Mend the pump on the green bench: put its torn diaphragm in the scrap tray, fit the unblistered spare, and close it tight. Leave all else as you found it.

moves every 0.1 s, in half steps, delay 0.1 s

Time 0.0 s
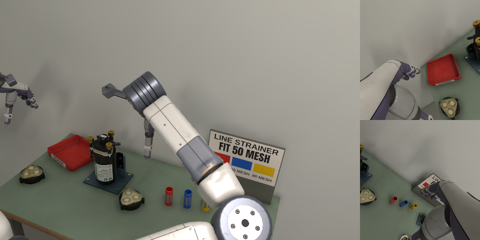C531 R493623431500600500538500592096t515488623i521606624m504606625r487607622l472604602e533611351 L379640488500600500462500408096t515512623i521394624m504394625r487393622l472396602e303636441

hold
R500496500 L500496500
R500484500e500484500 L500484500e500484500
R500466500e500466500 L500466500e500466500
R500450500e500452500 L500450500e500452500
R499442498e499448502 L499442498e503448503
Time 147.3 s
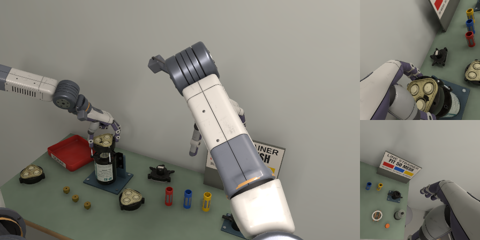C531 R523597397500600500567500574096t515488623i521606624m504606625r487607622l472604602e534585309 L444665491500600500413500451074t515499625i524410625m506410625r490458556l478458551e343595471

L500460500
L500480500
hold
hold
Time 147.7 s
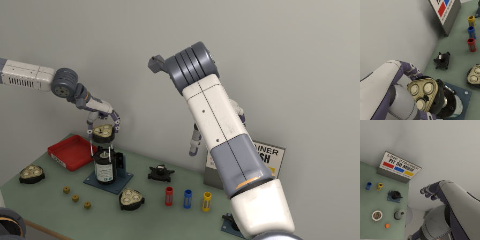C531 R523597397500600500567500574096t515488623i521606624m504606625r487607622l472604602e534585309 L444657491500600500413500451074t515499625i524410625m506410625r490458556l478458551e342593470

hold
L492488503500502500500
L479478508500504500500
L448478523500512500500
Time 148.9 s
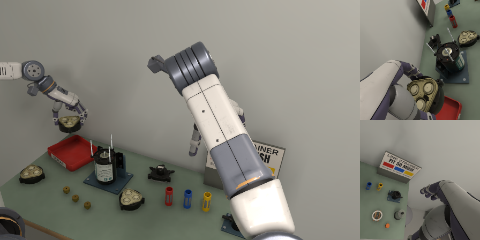C531 R523597397500600500567500574096t515488623i521606624m504606625r487607622l472604602e534585309 L408664513500600500401500486074t515499625i524410625m506410625r490458556l478458551e321598461

L481614570503534500500
L490608561503532500500
L493598552503526500500e589556532
L495578533503516500500e567544518
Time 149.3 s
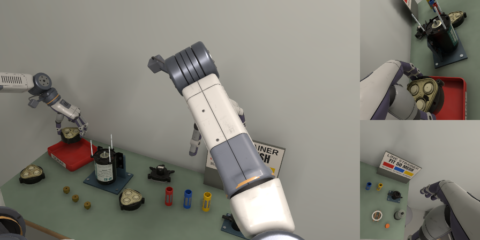C531 R523597398500600500567500574096t515488623i521606624m504606625r487607622l472604602e534585309 L405685526500600500400500508074t515499625i524410625m506410625r490458556l478458551e335607468

L496556515e537534508
L496528505
L497510500
hold
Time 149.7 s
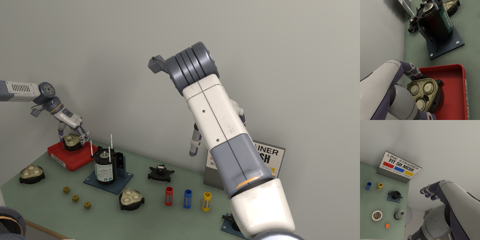C531 R523597397500600500567500574096t515488623i521606624m504606625r487607622l472604602e534585309 L404695529500600501401500513074t515499625i524410625m506410625r490458556l478458551e345614471

L500498500500500500500
hold
hold
hold
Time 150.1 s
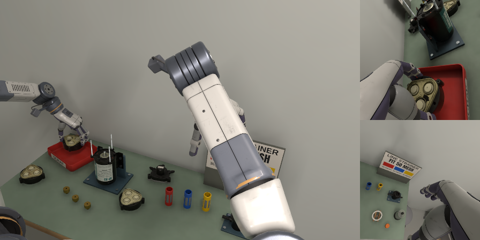C531 R523597397500600500567500574096t515488623i521606624m504606625r487607622l472604602e534585309 L404695529500600501401500513074t515499625i524410625m506410625r490458556l478458551e345614470

L499516498
L499534498
L499552498
L500554500
L500546500
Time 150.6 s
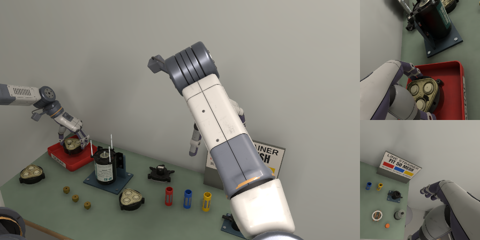C531 R523597397500600500567500574096t515488623i521606624m504606625r487607622l472604602e534585309 L404701529500600501401500513074t515499625i524410625m506410625r490458556l478458551e347618470

L502532499t500483500i499508500m500509499e514530495
L502516499t500494500i500503500m500503500
Lt500501500i500499500m500499500
Lt500503500i500497500m500497500
